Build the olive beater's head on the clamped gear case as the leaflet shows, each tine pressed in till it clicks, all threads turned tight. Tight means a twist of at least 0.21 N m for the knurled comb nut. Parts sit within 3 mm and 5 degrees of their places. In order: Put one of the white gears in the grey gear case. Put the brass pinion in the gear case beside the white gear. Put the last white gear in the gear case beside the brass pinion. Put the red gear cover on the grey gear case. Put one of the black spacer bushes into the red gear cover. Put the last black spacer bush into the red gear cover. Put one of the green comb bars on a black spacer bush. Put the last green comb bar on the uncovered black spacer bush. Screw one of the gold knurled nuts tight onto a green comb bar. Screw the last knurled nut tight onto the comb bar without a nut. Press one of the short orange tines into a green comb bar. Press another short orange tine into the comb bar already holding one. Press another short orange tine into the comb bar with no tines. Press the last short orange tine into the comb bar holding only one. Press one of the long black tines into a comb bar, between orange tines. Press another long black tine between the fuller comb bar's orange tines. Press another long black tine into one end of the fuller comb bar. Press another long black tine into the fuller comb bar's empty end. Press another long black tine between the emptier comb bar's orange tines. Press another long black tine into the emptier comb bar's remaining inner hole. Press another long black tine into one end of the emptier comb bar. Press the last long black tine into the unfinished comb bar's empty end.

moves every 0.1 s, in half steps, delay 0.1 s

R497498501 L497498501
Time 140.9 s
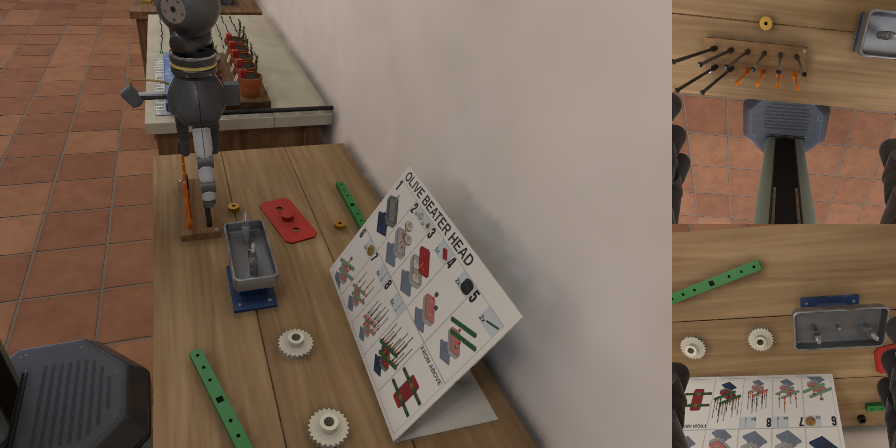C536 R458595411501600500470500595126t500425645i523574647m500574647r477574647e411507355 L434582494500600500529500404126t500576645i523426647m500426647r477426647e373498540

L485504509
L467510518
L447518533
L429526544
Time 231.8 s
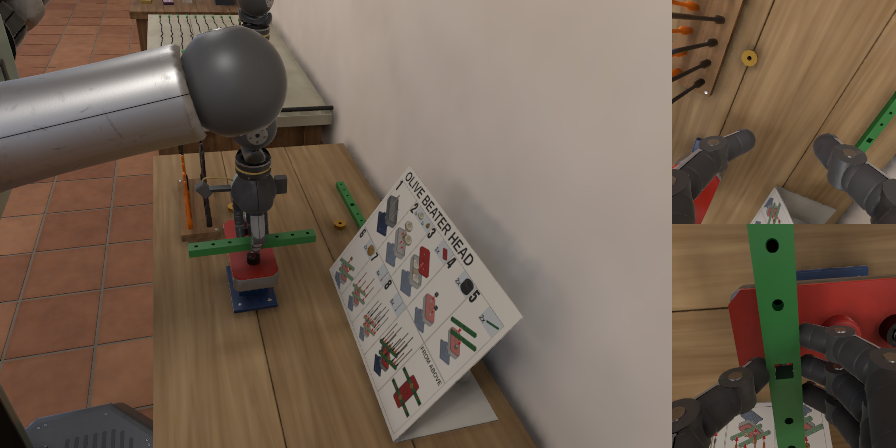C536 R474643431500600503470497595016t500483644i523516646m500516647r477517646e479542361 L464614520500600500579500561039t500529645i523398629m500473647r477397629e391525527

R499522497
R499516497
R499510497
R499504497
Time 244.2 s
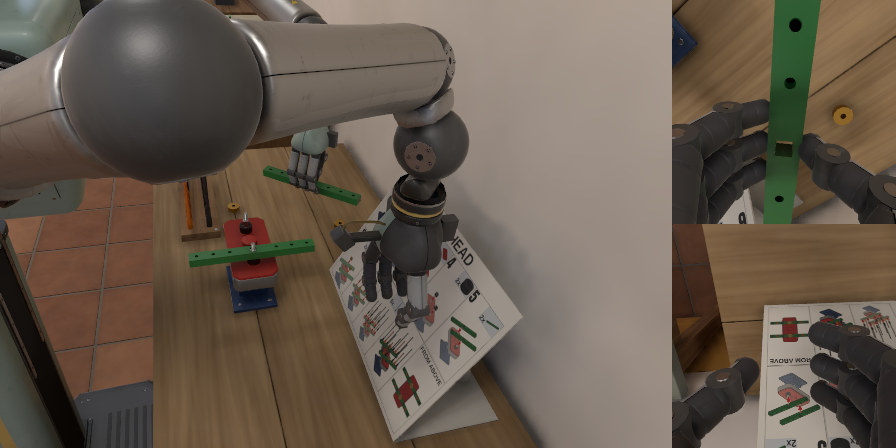C536 R529614365500600500470500595034t500474645i523525647m500526647r477525647e479525313 L496640481500600501538499593016t500517644i523484646m500484646r477484646e446541528

L437462416499432502500e510462469
L441470418497442501500e513472466
L441478422498450499500e515470458
L448490432500462500500e518478460
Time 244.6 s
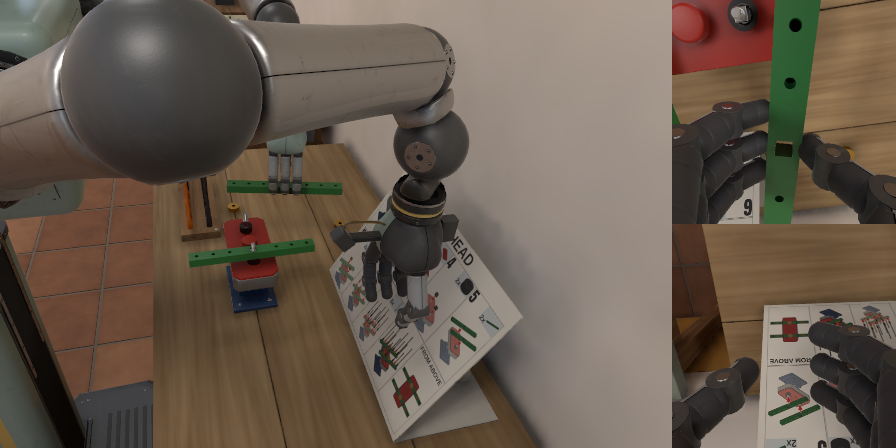C536 R529614365500600500470500595034t500474645i523525647m500526647r477525647e479525313 L483632463500600500489500599016t500517644i523484646m500484646r477484646e448533522

L457504445499476502500e520498465
L470518464
L483524484
L492518494
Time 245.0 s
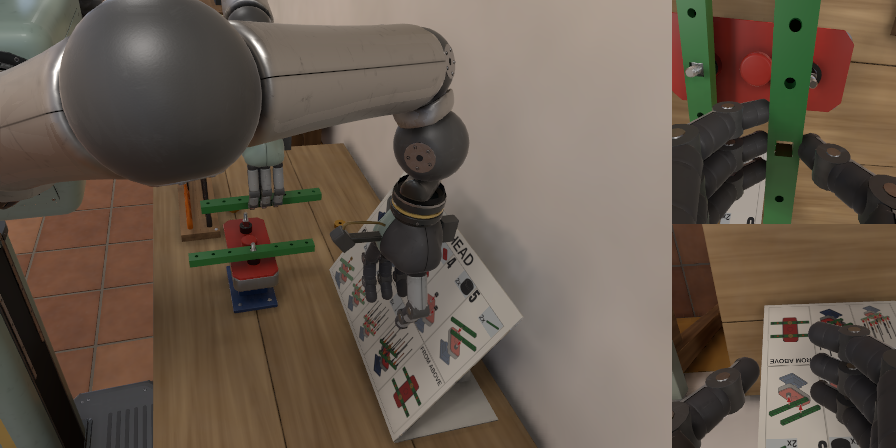C536 R529614365500600500470500595034t500474645i523525647m500526647r477525647e479525314 L474633451500600500470500595016t500517644i523484646m500484646r477484646e452531515

hold
hold
hold
Lt500475488i500515494m500515494r500515494
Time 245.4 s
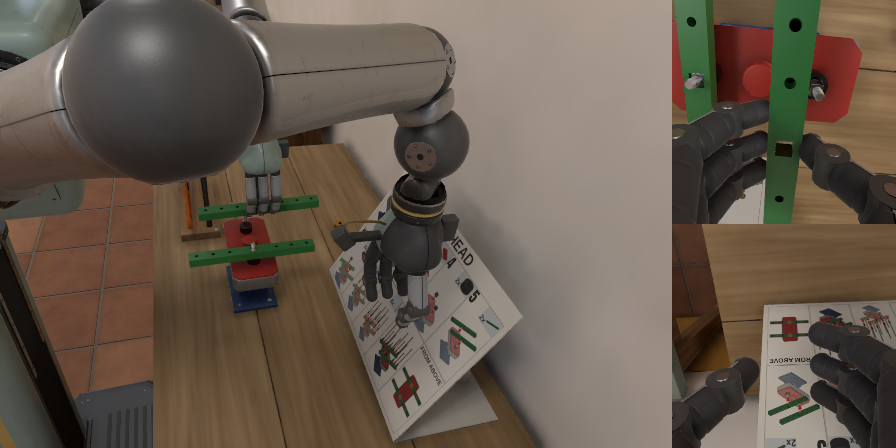C536 R529614365500600500470500595034t500474645i523525647m500526647r477525647e479525313 L474635450499600500470500596016t500517644i523484646m500484646r477484646e453533514

L498498504
L500498504
L499498502501498498500
hold
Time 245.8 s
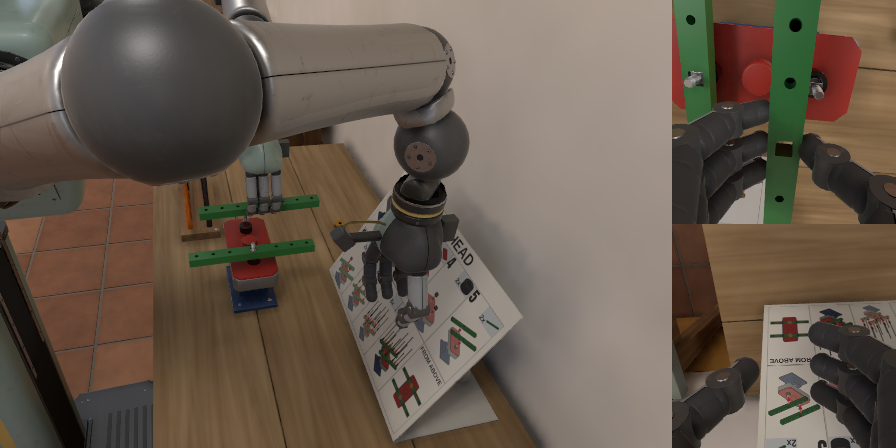C536 R529614365500600500470500595034t500474645i523525647m500526647r477525647e479525313 L474635450499600500470500595016t500517644i523484646m500484646r477484646e453533514

L497498501500500500500
hold
L497498503
L486500507498500499500
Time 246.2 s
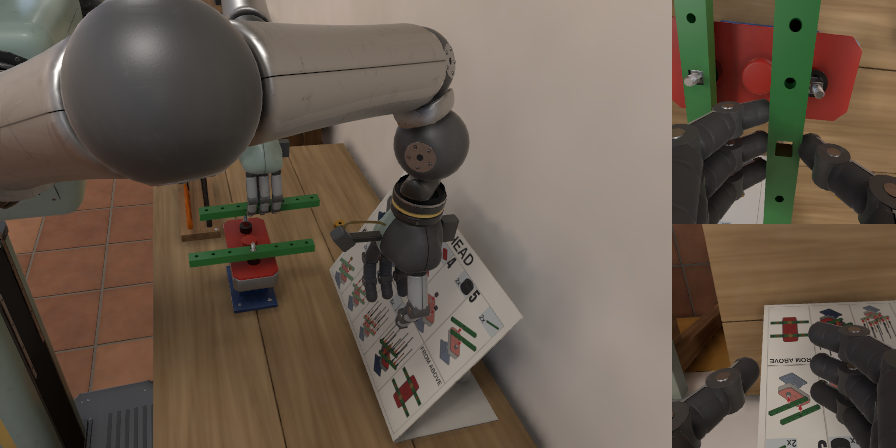C536 R529614365500600500470500595034t500474645i523525647m500526647r477525647e479525313 L474635450500600500470500595016t500517644i523484646m500484646r477484646e453533514

L474500512
L466502517496502500500
L465506519
L471512515497500501500
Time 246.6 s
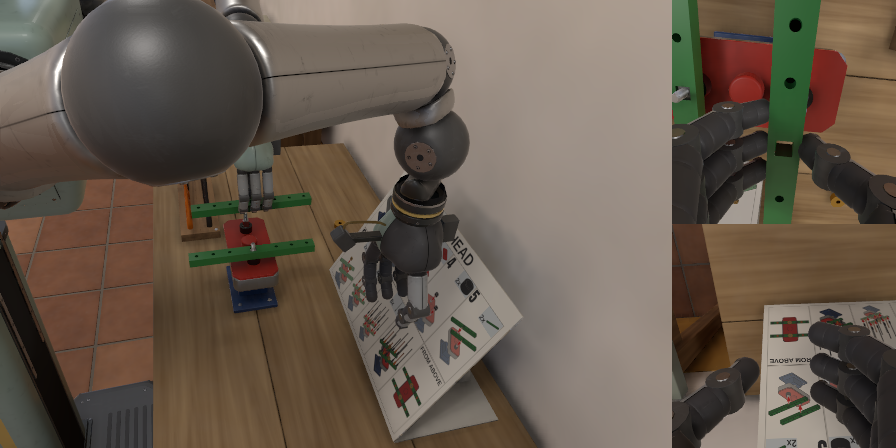C536 R529614365500600500470500595034t500474645i523525647m500526647r477525647e479525313 L469636453500600498471502596016t500517644i523484646m500484646r477484646e451533518

L481516509
L489514504
L495512502
L497512501
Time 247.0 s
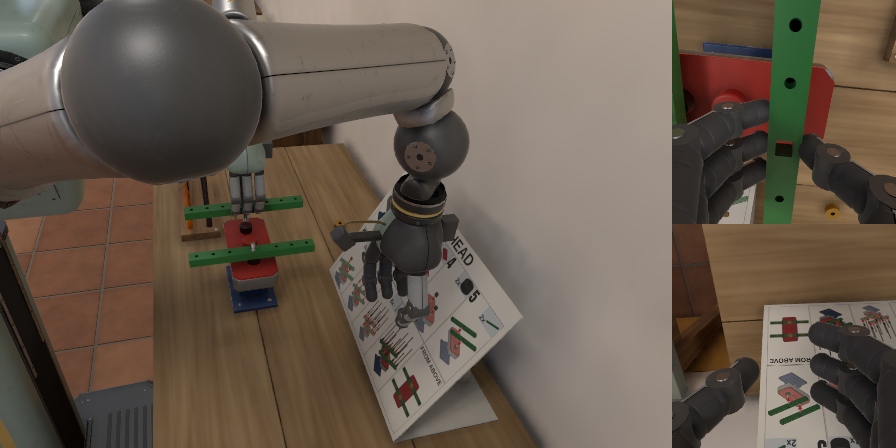C536 R529614365500600500470500595034t500474645i523525647m500526647r477525647e479525313 L466639454499600497470502595016t500517644i523484646m500484646r477484646e450536521

L497514501
L497518501
L497520501
L497522501
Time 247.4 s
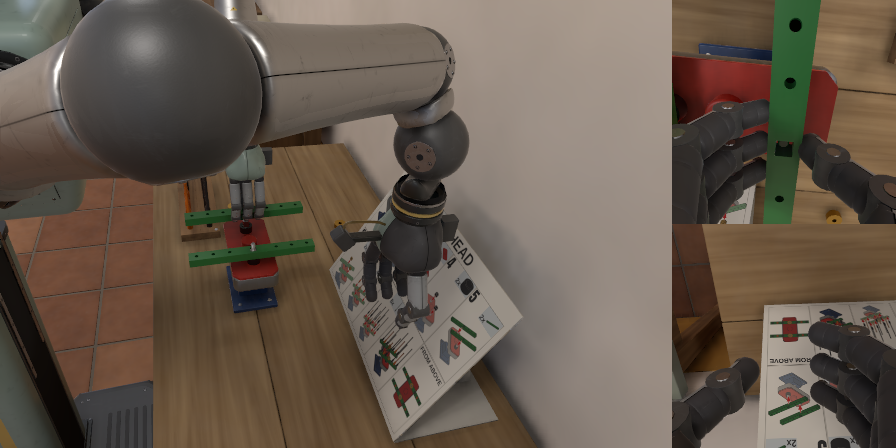C536 R529614365500600500470500595034t500474645i523525647m500526647r477525647e479525313 L466644454499600497470502595016t500517644i523484646m500484646r477484646e451539521

L497522501
L497518501e505508498
L497510501
L497504501
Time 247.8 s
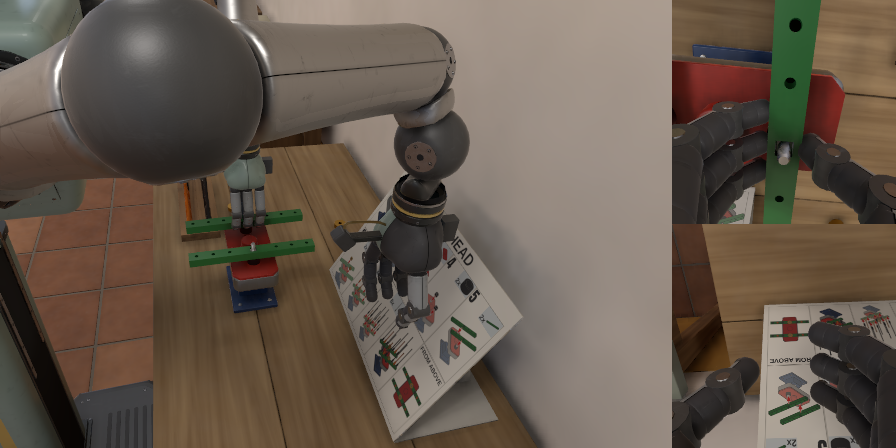C536 R529614365500600500470500595034t500474645i523525647m500526647r477525647e479525313 L466647454499600497470502595016t500517644i523484646m500484646r477484646e452542520

hold
Lt500476489i500516494m500516494r500516494
hold
Lt500481492i500512495m500512495r500512495
Lt500493498i500504499m500504499r500504499
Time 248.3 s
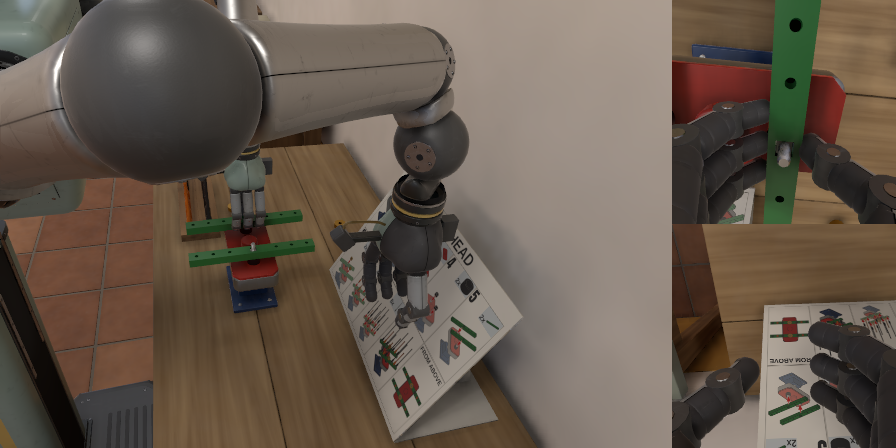C536 R529614365500600500470500595034t500474645i523525647m500526647r477525647e479525313 L466648454499600497470503595016t500518644i523484646m500484646r477484646e452542520

Lt500500499i500499500m500499500r500499500
Lt500500499
Lt500500499i500499500m500499500r500499500
Lt500501500i500499500m500499500r500499500
Lt500502500i500497500m500497500r500497500
L497498501t500507501i500492500m500492500r500492500
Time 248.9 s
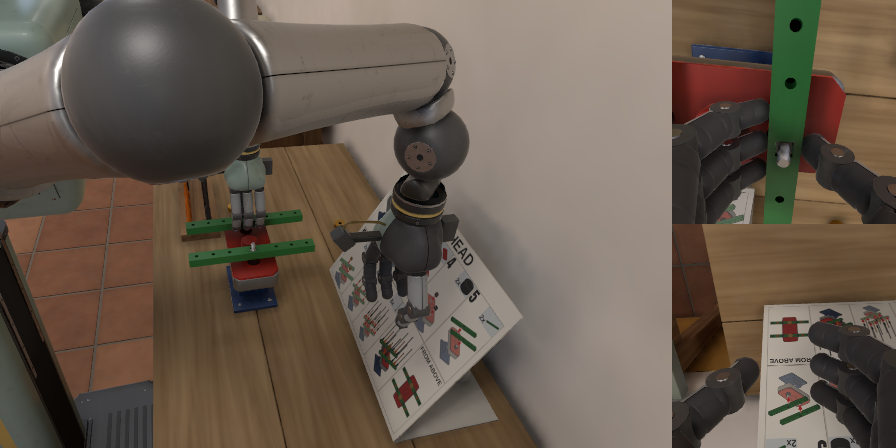C536 R529614365500600500470500595034t500474645i523525647m500526647r477525647e479525313 L466648454499600497470502595021t500520644i523481647m500481646r477481646e452542520

Lt500512501i500489500m500489500r500489500
Lt500513501i500488500m500488500r500488500
Lt500509500i500492500m500492500r500492500
Lt500505500
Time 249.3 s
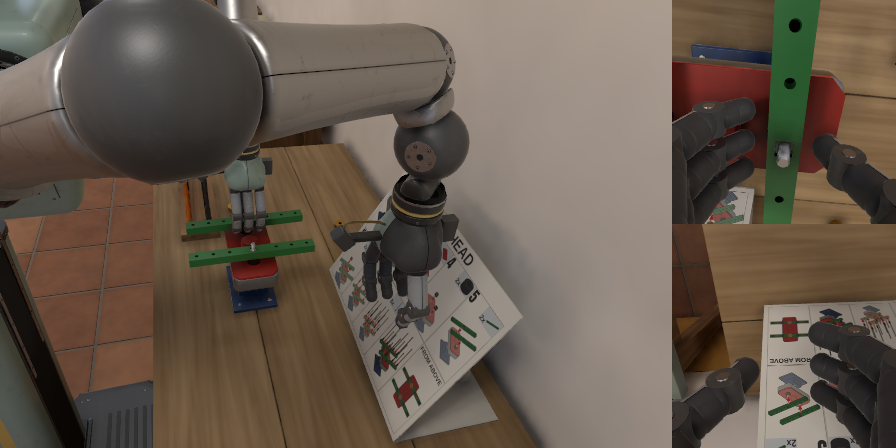C536 R529614365500600500470500595034t500474645i523525647m500526647r477525647e479525313 L466648454499600497470502595044t500532645i523470647m500470647r477470647e452542520

hold
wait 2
L497496501
L497490501
L498474504
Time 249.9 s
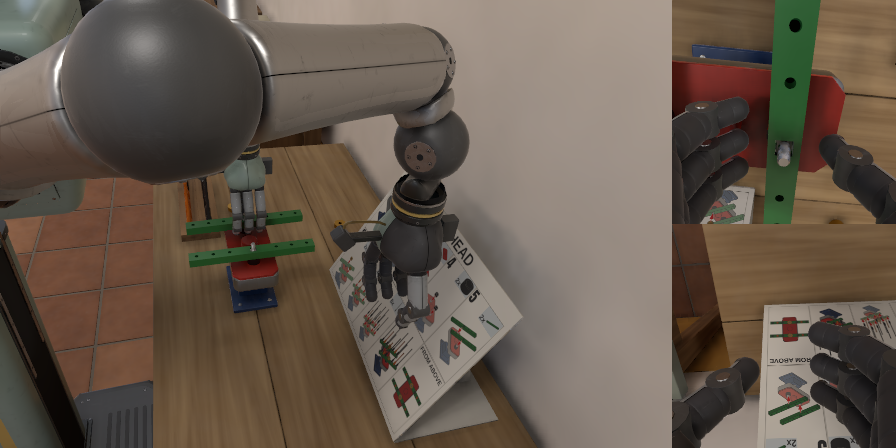C536 R529614365500600500470500595034t500474645i523525647m500526647r477525647e479525313 L466647454499600497470502595047t500533645i523468647m500468647r477468647e452541520

L502458505
L512454517
L525458531500498500500
L543470551500494500500
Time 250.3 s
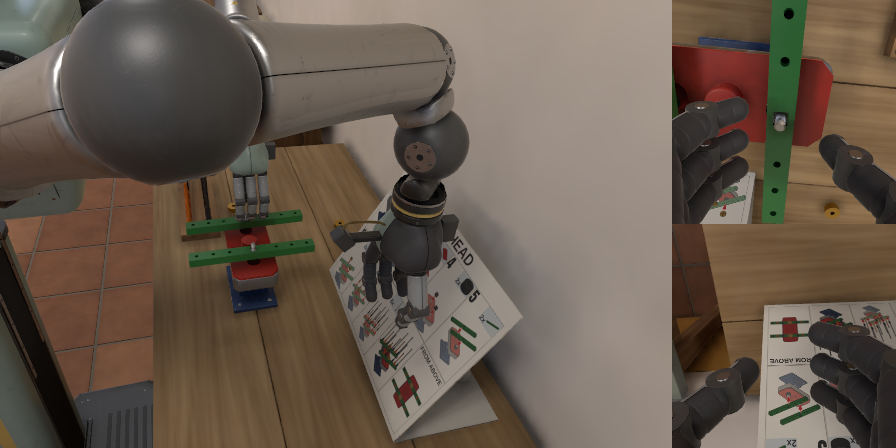C536 R529614365500600500470500595034t500474645i523525647m500526647r477525647e479525313 L468639456499600497470502595047t500533645i523468647m500468647r477468647e449537522

L558484566500492500500e474490528
L566500572502490501500e481496522
L568512573503488499500
L567526570503488499500
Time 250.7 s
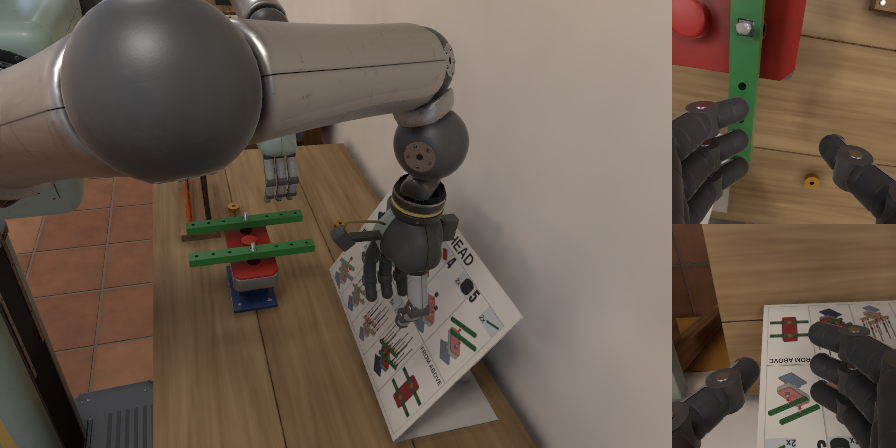C536 R529614365500600500470500595034t500474645i523525647m500526647r477525647e479525313 L481637470499600498464502593047t500533645i523468647m500468647r477468647e444534528

L566538568503488499500
L565548565501486498500
L563554560501486498500e520534490
L563558555503488499500
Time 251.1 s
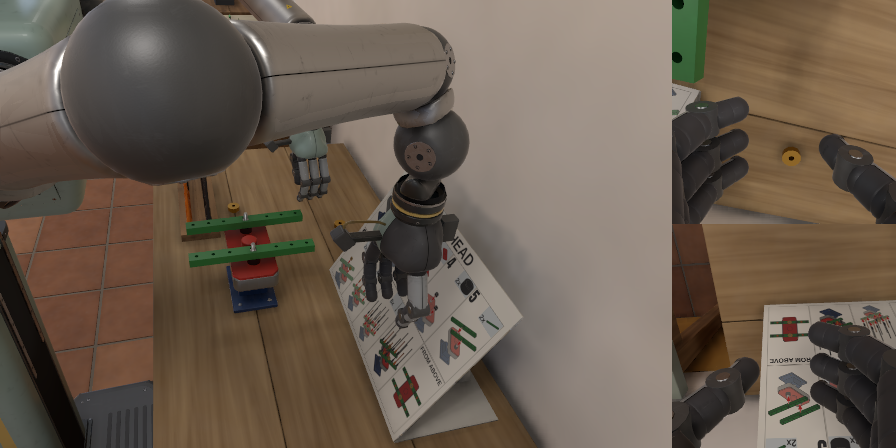C536 R529614365500600500470500595034t500474645i523525647m500526647r477525647e479525313 L496646485499600498455501589047t500533645i523468647m500468647r477468647e445541530

L563560549503490499500
L562564548503490499500
L558566546502490496500
L546564534502492496500
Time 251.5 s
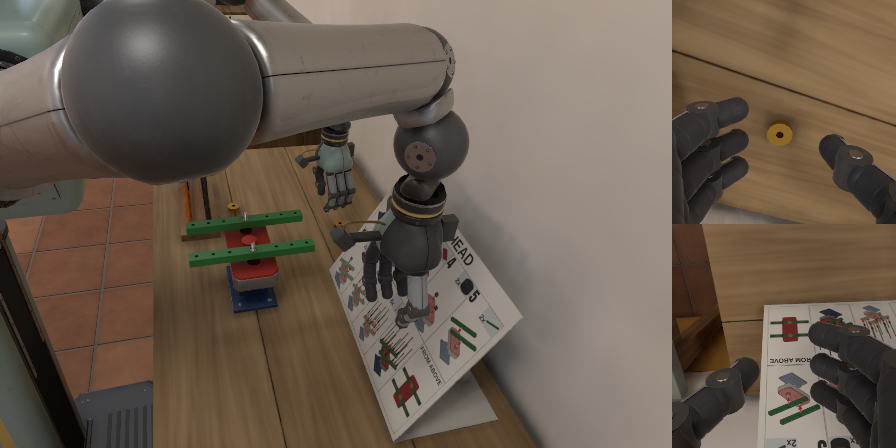C536 R529614365500600500470500595034t500474645i523525647m500526647r477525647e479525313 L511660496499600500448500585047t500533645i523468647m500468647r477468647e451550525

L532560526
L517548515
L507536508e508540488
L501518503
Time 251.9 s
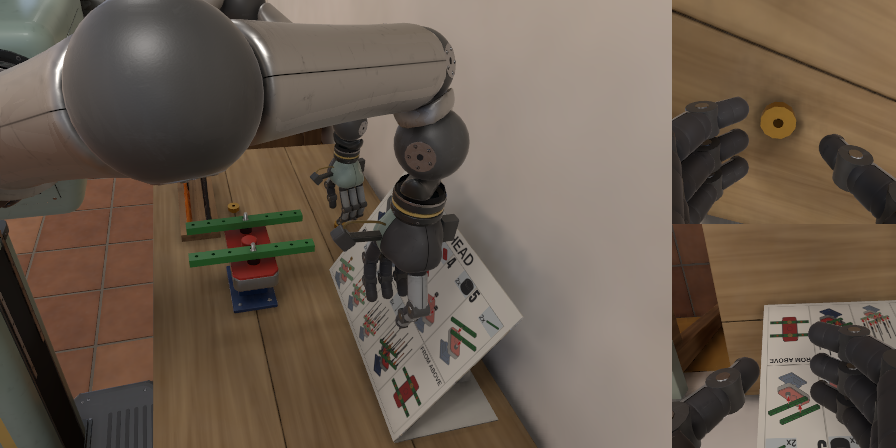C536 R529614365500600500470500595034t500474645i523525647m500526647r477525647e479525313 L518672501500600500445500584047t500533645i523468647m500468647r477468647e455560519

hold
hold
hold
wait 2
L497514497t500497500i500503500m500503500r500503500
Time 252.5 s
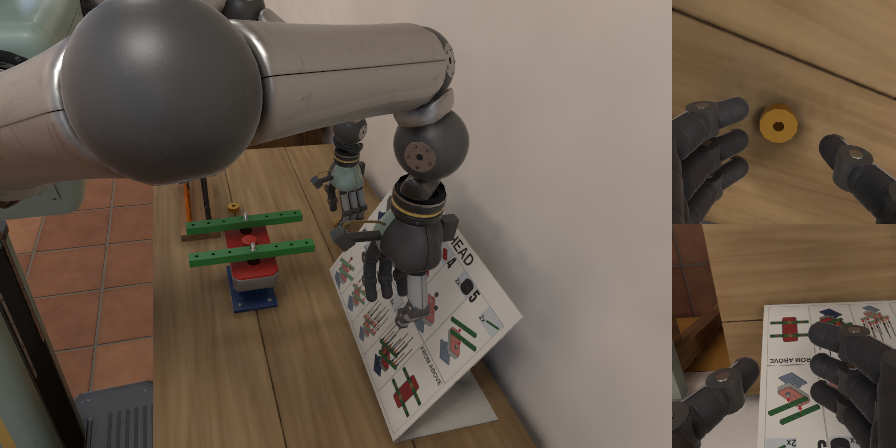C536 R529614365500600500470500595034t500474645i523525647m500526647r477525647e479525313 L518673501500600500445500584047t500533645i523468647m500468647r477468647e455563519

L499530493t500493500i500507500m500507500r500507500
L499532493t500490500i500510500m500510500r500510500
L498522499t500488500i500512500m500512500r500512500
L497512501t500488500i500511500m500511500r500512500
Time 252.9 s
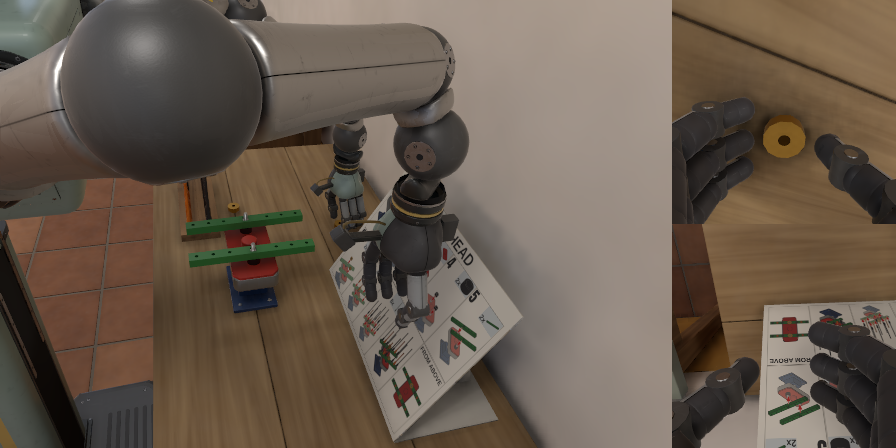C536 R529614365500600500470500595034t500474645i523525647m500526647r477525647e479525313 L518678499500600500445500584037t500529645i523474647m500474647r477473647e456566517

Lt500496499i500502499m500502499r500502499
Lt500493498i500503499m500503499r500502499
Lt500488495i500504498m500507497r500503498
Lt500487495m500509497r500505498
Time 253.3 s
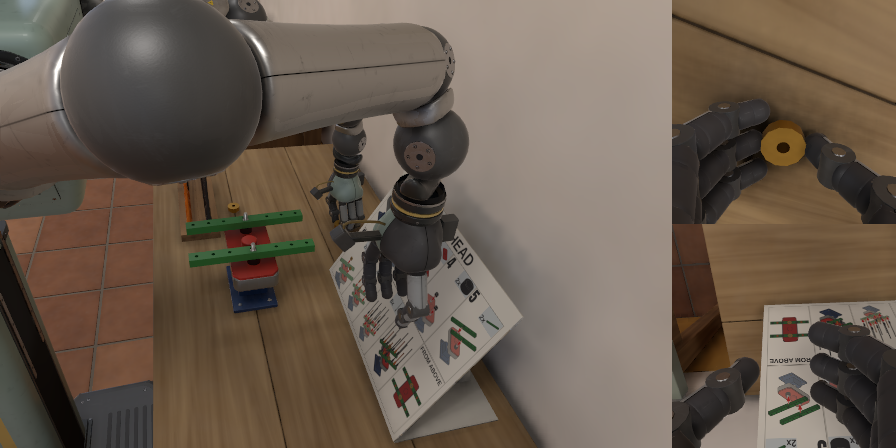C536 R529614365500600500470500595034t500474645i523525647m500526647r477525647e479525313 L518680500500600500445500584025t500522645i523481646m500478647r477481646e456568517

L497496501t500487495i500506498m500511497r500506498
L496480498t500489496i500504499m500512497r500504499
L495460496500498500500t500491497m500514496
L486438478m500516495r500502500
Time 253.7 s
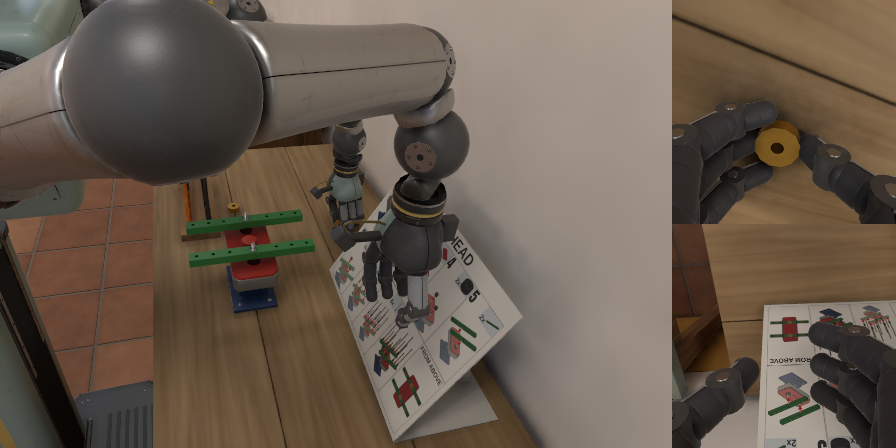C536 R529614365500600500470500595034t500474645i523525647m500526647r477525647e479525313 L518679499500600500445500584023t500517643i523487644m500477647r477487644e456567518

L475424458i500501500
L469420439500494500500
L463424428500488500500e498456499
L460428424500486500500e502460492
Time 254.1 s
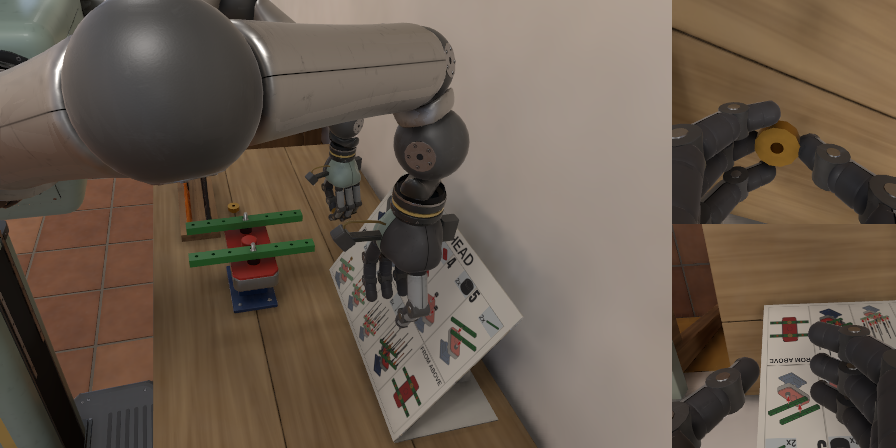C536 R529614365500600500470500595034t500474645i523525647m500526647r477525647e479525313 L514664491501600500443500582023t500517643i523488644m500477647r477489644e454558521

L460426424499484502500e502466490
L458426423499482502500e502460486
L460426424500480500500e505446474
L458430423500480500500e507448470
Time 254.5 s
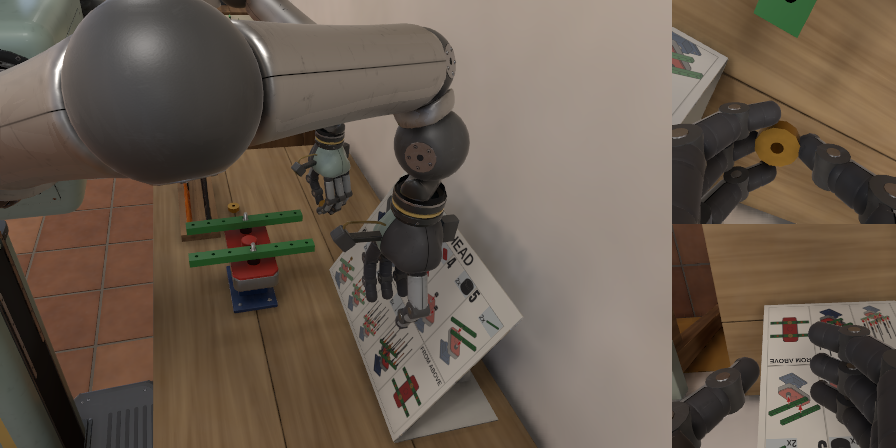C536 R529614365500600500470500595034t500474645i523525647m500526647r477525647e479525313 L505648474500600500434500575023t500517643i523489644m500477647r477489644e454548520

L457432421499480502500e506440463
L454442417499480502500e508450459
L451452416500482500500e508456453
L447464410498484499500e509460447
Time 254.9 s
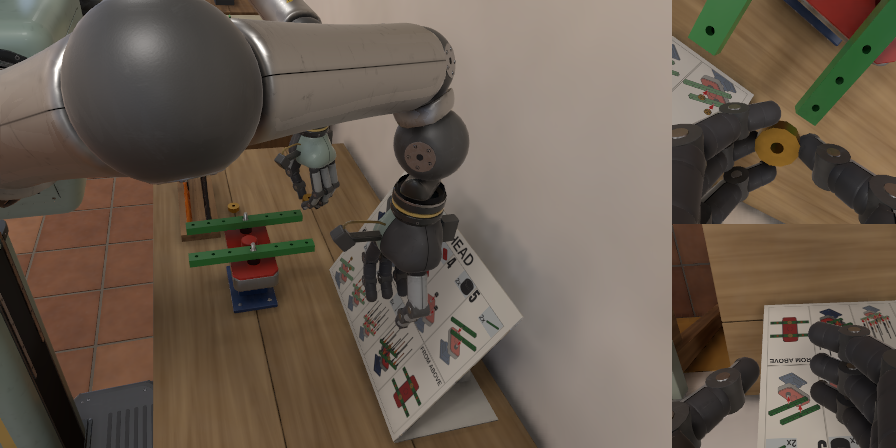C536 R529614365500600500470500595034t500474645i523525647m500526647r477525647e479525313 L496634457500600501423500564023t500517643i523489644m500477647r477489644e455536513

L447474410498486499500e513472444
L452492423499490502500
L460508438
L473522459
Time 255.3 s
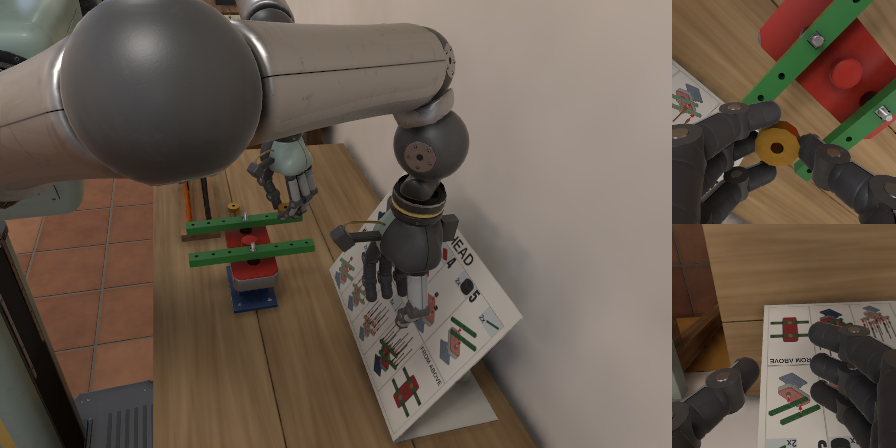C536 R529614365500600500470500595034t500474645i523525647m500526647r477525647e479525313 L485629438500600501417500556023t500517643i523489644m500477647r477489644e457530501

L485526480
L494516495i500501500m500517494
hold
hold
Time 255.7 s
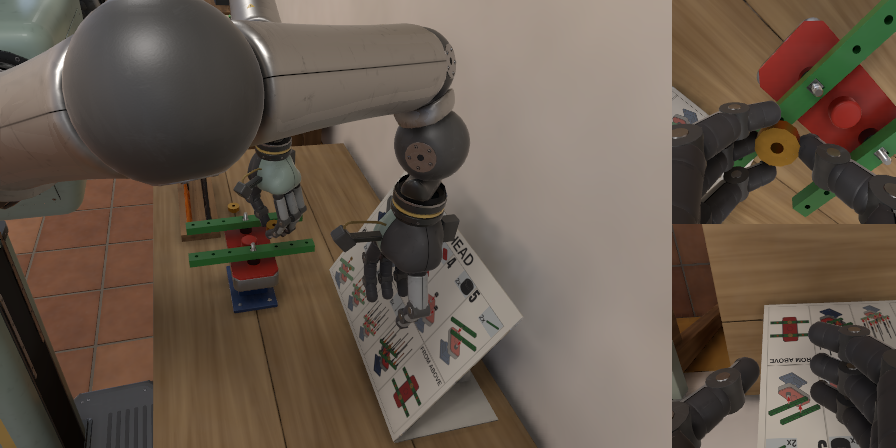C536 R529614365500600500470500595034t500474645i523525647m500526647r477525647e479525314 L482634432500600500417500556023t500517643i523489644m500477647r477489644e460533497

hold
L483500499500484496500
L469502497499468493500
L460506497497460492500
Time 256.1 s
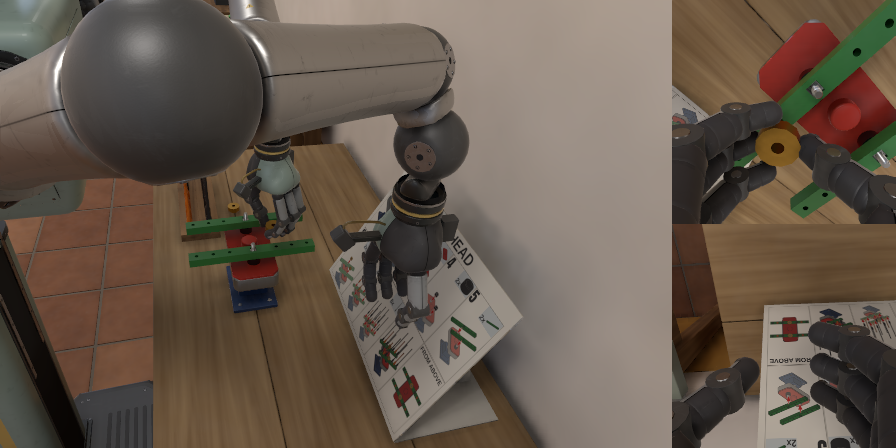C536 R529614365500600500470500595034t500474645i523525647m500526647r477525647e479525314 L481634431501600500414501552022t500517644i523489644m500477647r477489644e460534497

L458508496495460491500
L468514498497470492500
L479518497500482496500e514554504
L486520498499488497500e518618517
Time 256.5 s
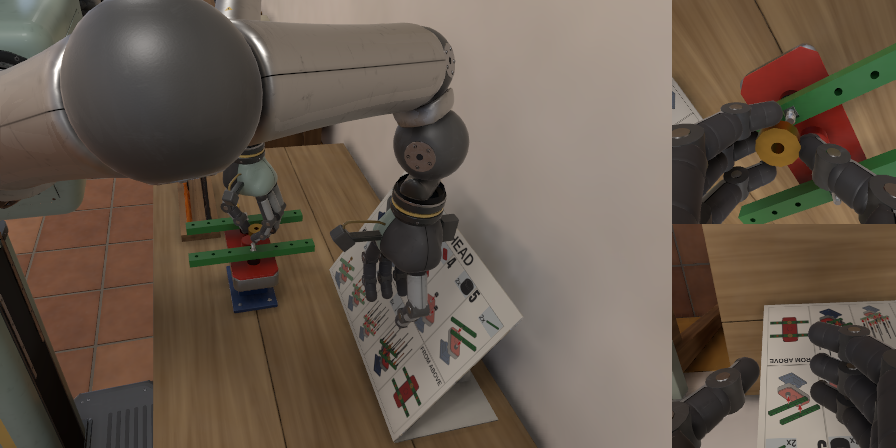C536 R529614365500600500470500595034t500474645i523525647m500526647r477525647e479525314 L473636431507600499404507527022t500517644i523490644m500477647r477489644e461537499

L492518503e511608518
L497514505500498500500e504552506
L497510501e503514499
L494510499e502504496
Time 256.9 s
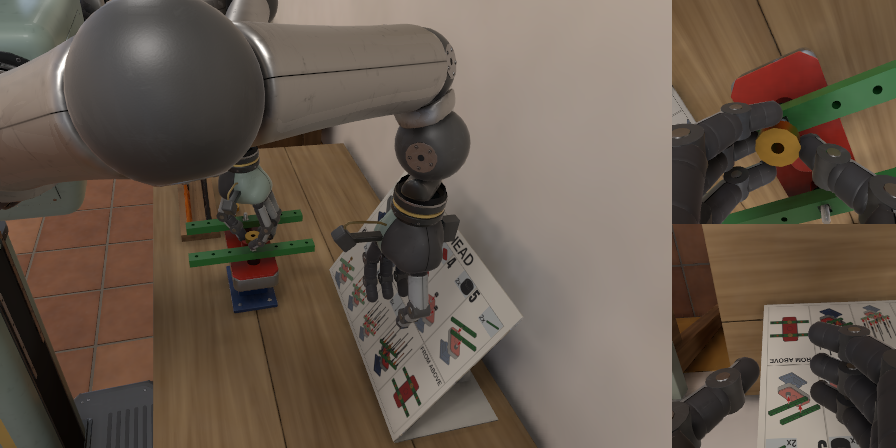C536 R530614365500600500470500595034t500474645i523525647m500526647r477525647e479525314 L472640431508600499403508521022t500517644i523490644m500477647r477489644e463555502

L496512500e501500498
L497512501e500496500
hold
hold
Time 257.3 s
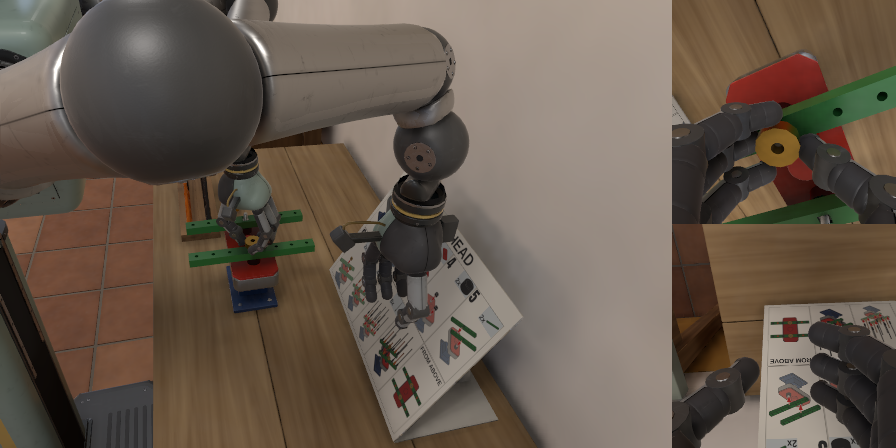C536 R529614365500600500470500595034t500474645i523525647m500526647r477525647e479525313 L472643430508600499403508521022t500517643i523490644m500477647r477489644e463555501

hold
hold
L499500502504546502500t500492498m500517494e497448492
L501500503507594503500
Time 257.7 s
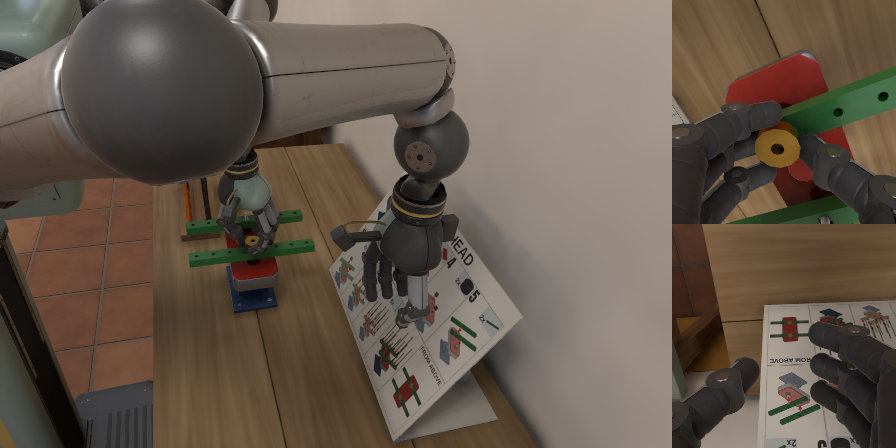C536 R529614365500600500470500595034t500474645i523525647m500526647r477525647e479525314 L472643430508600499404508525022t500517643i523490644m500477647r477489644e463555501

L501498503507612503500t500493499m500517495e496460489
L501498503506614505500
L501498503505614504500i500499501m500516495
L500498500505614504500t500491497e499478488
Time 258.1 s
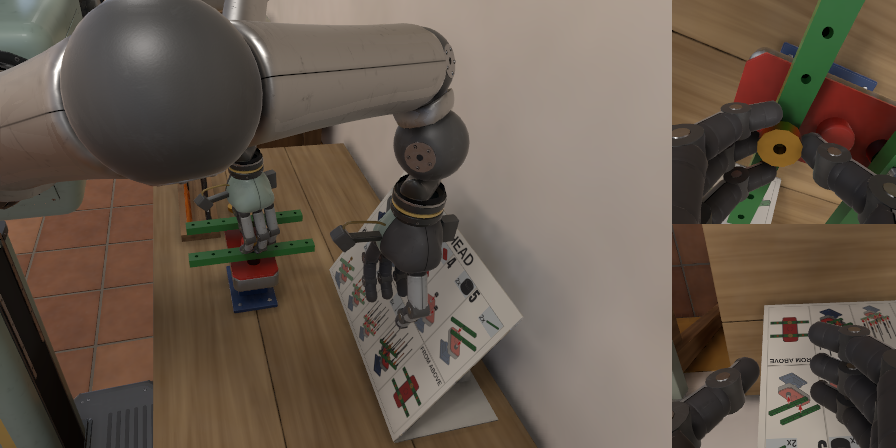C536 R529614365500600500470500595034t500474645i523525647m500526647r477525647e479525314 L472643431504600500453502588023t500519645i523490644m500478647r477489644e463544499

L500498500504614506500
L500498500502614505500i500501500m500516495
L498498499501614503500e497476488
L498498499500614500500
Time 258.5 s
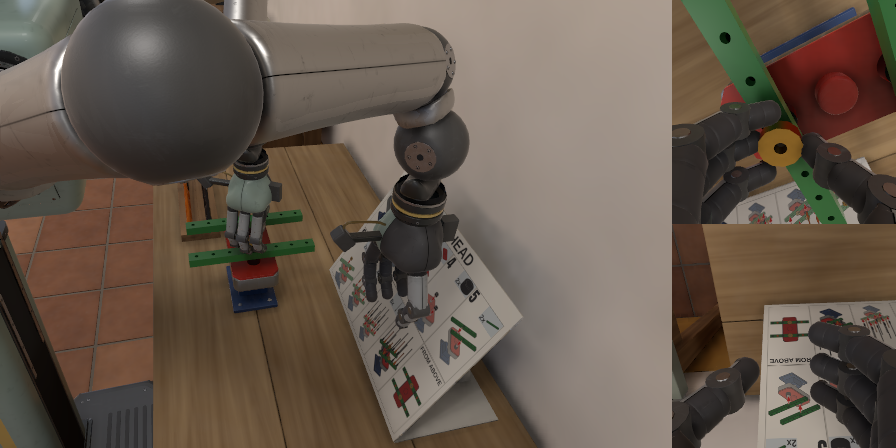C536 R529614365500600500470500595034t500474645i523525647m500526647r477525647e479525314 L473643430500600500536500593023t500519645i523489645m500478647r477489644e462540497

L498498499500614500500
L498498499500614500500e495474487
L498498499500614500500
L497498501500614500500
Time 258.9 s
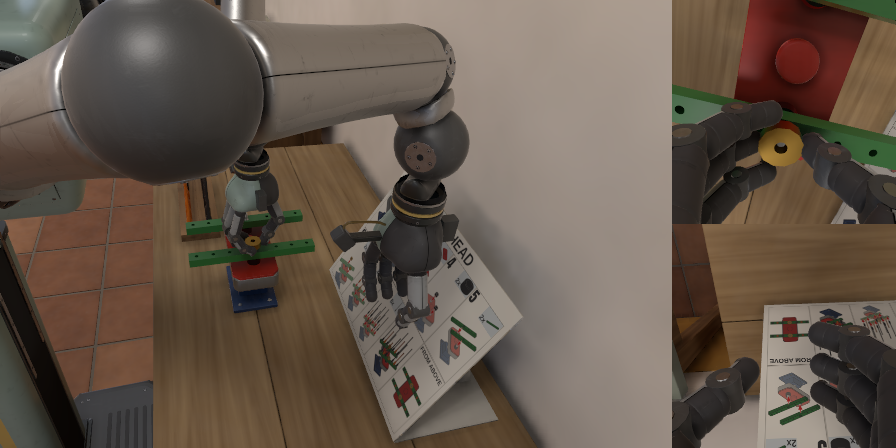C536 R529614365500600500470500595034t500474645i523525647m500526647r477525647e479525314 L473643430500600500594500534023t500519645i523490645m500479647r477489644e461534494

L497498501500612500500e494474484
L496498500500614500500
L496496500500614500500
L497496501499614502500e491472481
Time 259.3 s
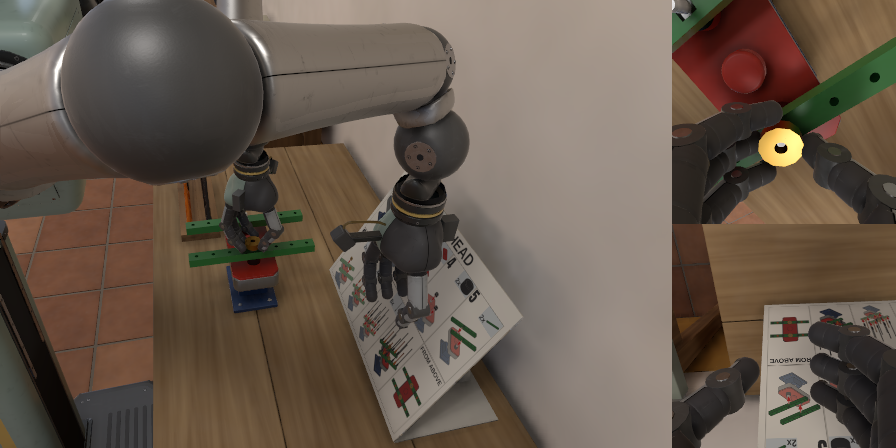C536 R529614365500600500470500595034t500474645i523525647m500526647r477525647e479524314 L473643430500600500588500452023t500519645i523490645m500479647r477489644e460528491

L497498501500612500500
L497498501498614499500
L497496501498616499500e490474480
L497496501500612500500
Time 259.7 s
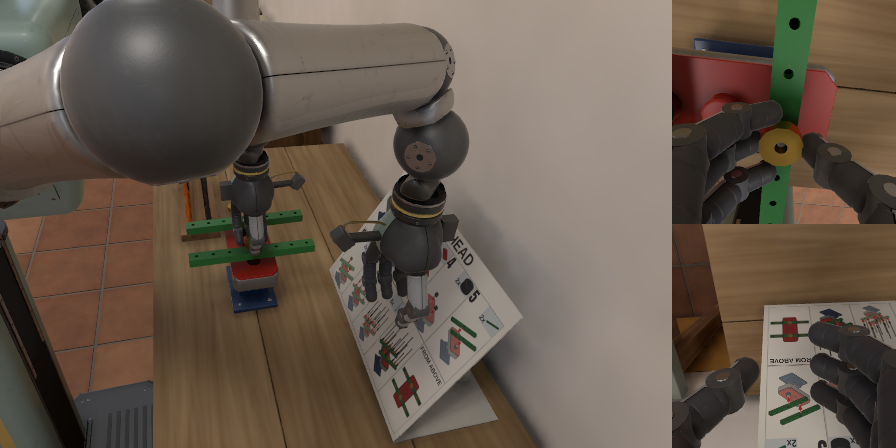C536 R529614365500600500470500595034t500474645i523525647m500526647r477525647e479524314 L472643430499600500521500402023t500519645i523490645m500479647r477489644e458523486

L497498501500612500500
L497498501500612500500e488474474
L497496501498614499500
L497496501498614499500
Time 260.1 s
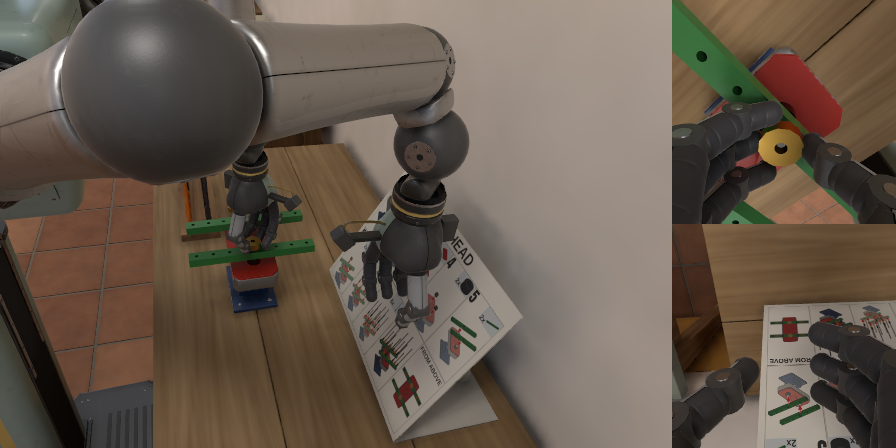C536 R529614365500600500470500595034t500474645i523525647m500526647r477525647e479525314 L472643430500600501441500419023t500519645i523490645m500479647r477489644e456517481

L499498502500614500500
L499496502500606500500e487478470
L499496502500566500500
L497498501500524500500
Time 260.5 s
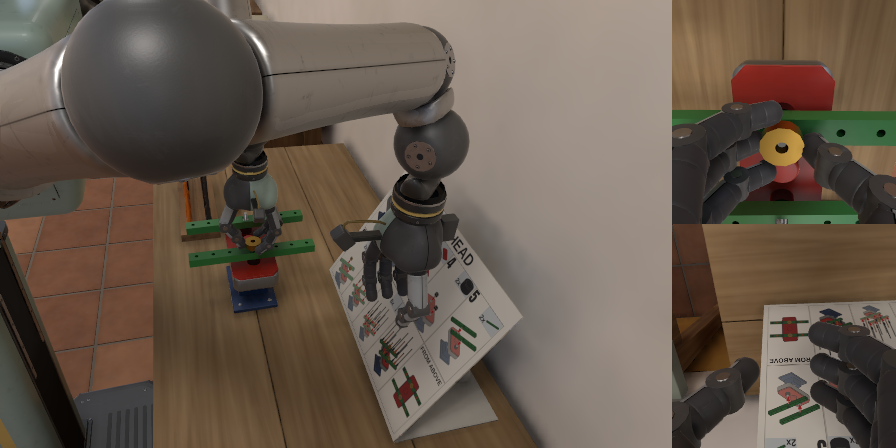C536 R529613365500600500470500595034t500474645i523525647m500526647r477525647e479525314 L472643430500600501401500485023t500520645i523490645m500479647r477489644e453512475

hold
L498496499498500499500
hold
Lt500492498m500511497
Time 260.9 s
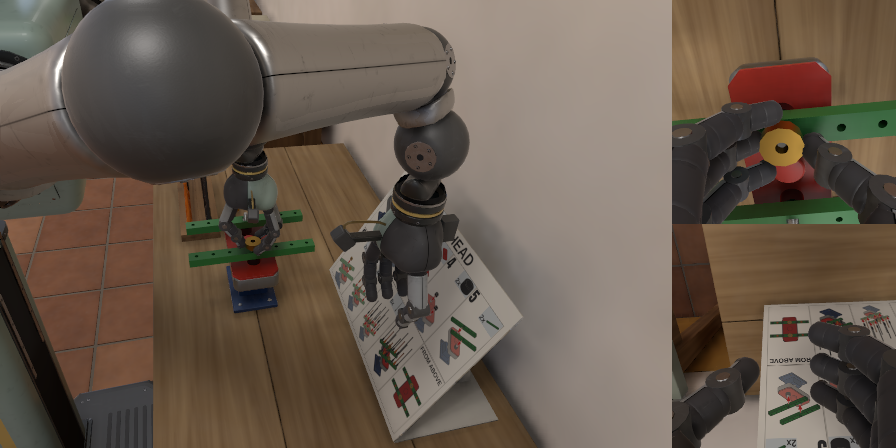C536 R529614365500600500470500595034t500474645i523525647m500526647r477525647e479525314 L472643430500600500401500490023t500520645i523490645m500479647r477489644e452511474

L500498500500496500500t500497499m500504499
L500498500500494500500t500501500m500499500
L500498500500490500500i500499500r500499500
L500498500500480500500t500501500i500498500m500499500r500498500
